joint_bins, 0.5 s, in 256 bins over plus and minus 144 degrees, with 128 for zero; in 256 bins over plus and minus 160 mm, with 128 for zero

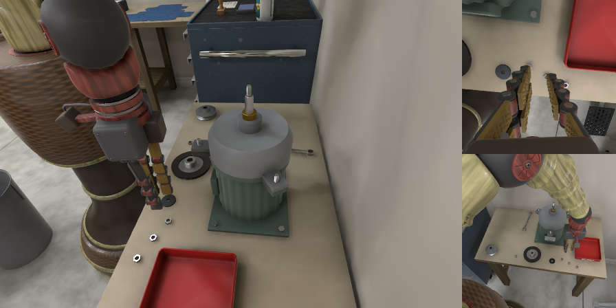R joints 16 27 36 85 1 33 -51, 591 -159 849, 0 1 -100, 57 -82 -1, 22. Torso joints 254. Camera 881 -316 1191, -45 60 -66, 83 55 -6

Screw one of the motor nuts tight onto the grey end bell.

131 133 130 126 128 122 134 43 128
